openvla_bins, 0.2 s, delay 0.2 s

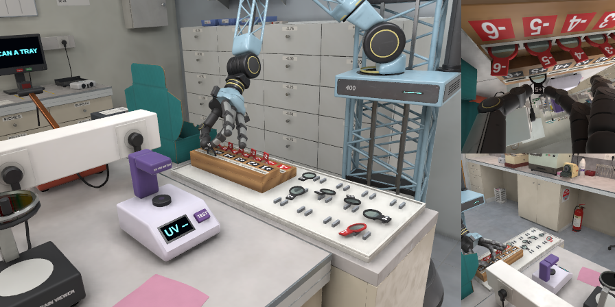R -57 -38 1060, -36 85 -38, 67 -4 -74, 22, tips 0 -23 176, 30 105 172, 0 22 178, -30 105 172. Camera 430, -5 -94 -35

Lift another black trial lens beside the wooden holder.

138 116 118 129 129 124 39 128 128 128 128 131 125 128 129 128 128 133 124
